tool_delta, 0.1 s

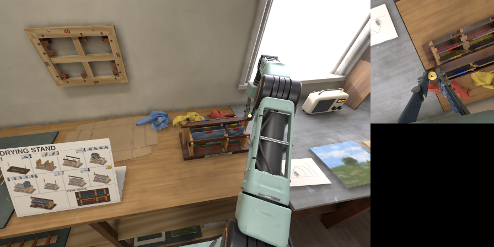R 352 543 682, 0 100 0, -100 0 -4, 22. Base. Camera 747, 0 67 75, 100 0 0

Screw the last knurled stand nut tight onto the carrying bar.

R500500499500500556490 B500500500
